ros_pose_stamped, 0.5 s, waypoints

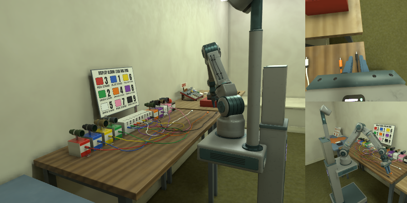R 303 -518 62, 2 -41 -91, -100 -4 0, 20. Base. Camera -230 1176 440, 55 -81 -18, -83 -55 -5
pose: {position: {x: 0.3032, y: -0.5177, z: 0.0624}, orientation: {x: 0.706, y: -0.677, z: 0.150, w: 0.143}}
gripper: {position: 0.0197}
base: {forward: 0.0000, left: 0.0000, turn_left: 0.000}

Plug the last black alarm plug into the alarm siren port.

pose: {position: {x: 0.3019, y: -0.5207, z: 0.0142}, orientation: {x: 0.706, y: -0.679, z: 0.149, w: 0.139}}
